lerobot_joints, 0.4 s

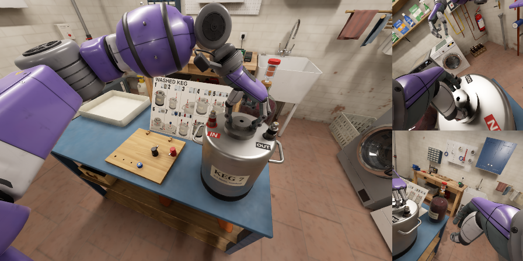R joints 123 95 -63 122 -79 64 -151, 436 -314 392, 17 32 -93, 97 10 21, 20, tips 15 29 125, 24 64 125, 6 64 125, -10 40 66. L joints 125 34 -81 97 111 -67 -25, 484 -4 299, 1 -1 -100, -5 100 -1, 51, tips 16 -15 124, 24 -80 125, 6 -81 125, -10 -41 59. Torso joints 397. Base. Head 18 43. Camera 176 26 523, 70 23 -68, 32 -95 0
{"right_j1.pos": 122.7, "right_j2.pos": 95.2, "right_j3.pos": -62.9, "right_j4.pos": 121.6, "right_j5.pos": -78.8, "right_j6.pos": 64.4, "right_j7.pos": -151.4, "right_grip.pos": 21, "right_thumb_x.pos": 15.4, "right_thumb_y.pos": 29.2, "right_thumb_z.pos": 124.6, "right_index_x.pos": 23.7, "right_index_y.pos": 64.3, "right_index_z.pos": 125.2, "right_middle_x.pos": 6.0, "right_middle_y.pos": 64.3, "right_middle_z.pos": 125.4, "right_ring_x.pos": -9.9, "right_ring_y.pos": 40.3, "right_ring_z.pos": 65.7, "left_j1.pos": 125.2, "left_j2.pos": 34.0, "left_j3.pos": -81.4, "left_j4.pos": 97.3, "left_j5.pos": 111.4, "left_j6.pos": -66.9, "left_j7.pos": -24.6, "left_grip.pos": 53, "left_thumb_x.pos": 15.7, "left_thumb_y.pos": -14.8, "left_thumb_z.pos": 124.1, "left_index_x.pos": 23.5, "left_index_y.pos": -80.3, "left_index_z.pos": 125.2, "left_middle_x.pos": 5.5, "left_middle_y.pos": -81.2, "left_middle_z.pos": 125.4, "left_ring_x.pos": -10.2, "left_ring_y.pos": -41.0, "left_ring_z.pos": 59.4, "t1.pos": 397.1, "forward.pos": 0.0, "left.pos": 0.0, "turn_left.pos": 0.0, "pan.pos": 18.5, "tilt.pos": 42.6}

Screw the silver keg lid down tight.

{"right_j1.pos": 122.7, "right_j2.pos": 95.2, "right_j3.pos": -62.9, "right_j4.pos": 121.5, "right_j5.pos": -78.8, "right_j6.pos": 64.4, "right_j7.pos": -151.5, "right_grip.pos": 21, "right_thumb_x.pos": 15.4, "right_thumb_y.pos": 29.0, "right_thumb_z.pos": 124.6, "right_index_x.pos": 23.5, "right_index_y.pos": 64.7, "right_index_z.pos": 125.5, "right_middle_x.pos": 6.0, "right_middle_y.pos": 64.2, "right_middle_z.pos": 125.4, "right_ring_x.pos": -9.9, "right_ring_y.pos": 40.3, "right_ring_z.pos": 65.8, "left_j1.pos": 133.6, "left_j2.pos": 37.1, "left_j3.pos": -89.6, "left_j4.pos": 110.5, "left_j5.pos": 91.1, "left_j6.pos": -59.6, "left_j7.pos": 21.8, "left_grip.pos": 51, "left_thumb_x.pos": 15.1, "left_thumb_y.pos": -16.1, "left_thumb_z.pos": 123.9, "left_index_x.pos": 23.5, "left_index_y.pos": -79.5, "left_index_z.pos": 125.2, "left_middle_x.pos": 5.5, "left_middle_y.pos": -80.6, "left_middle_z.pos": 125.4, "left_ring_x.pos": -10.2, "left_ring_y.pos": -41.0, "left_ring_z.pos": 59.5, "t1.pos": 397.1, "forward.pos": 0.1, "left.pos": 0.0, "turn_left.pos": 0.0, "pan.pos": 18.4, "tilt.pos": 42.6}
